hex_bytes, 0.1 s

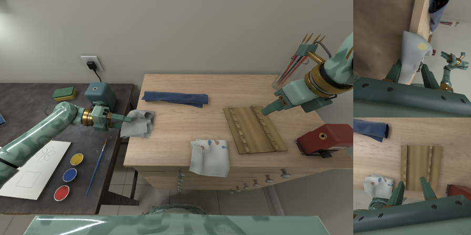R 284 301 242, -10 97 24, 94 1 34, 40. L -197 451 287, 95 31 0, 31 -95 -1, 48. Base. Head 0 55. Camera 1281, 0 82 57, 100 0 0

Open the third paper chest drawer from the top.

800800800800800800A1E7F88157F18008008009D9800800800800800
